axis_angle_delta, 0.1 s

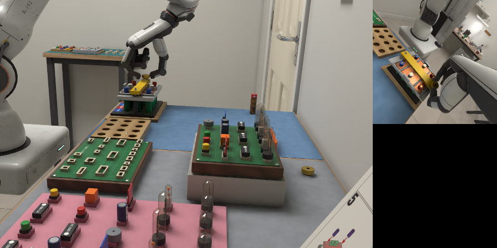R 372 362 87, 0 0 -100, -94 -33 0, 13, tips 24 42 154, 25 91 156, 9 61 104, -14 58 91, -30 56 82. Base. Camera 610 -862 338, -8 95 -31, 100 9 4

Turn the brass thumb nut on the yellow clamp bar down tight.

position: 0.1 -0.1 0.0; rotation: -0.02 0.02 1.00 3.0; gripper: 1.2; thumb: 0.0 0.0 0.0; index: 0.0 -0.1 0.0; middle: -0.1 0.1 0.0; ring: 0.0 -0.1 0.1; little: 0.0 0.1 0.1
base: 0.0 0.0 0.0
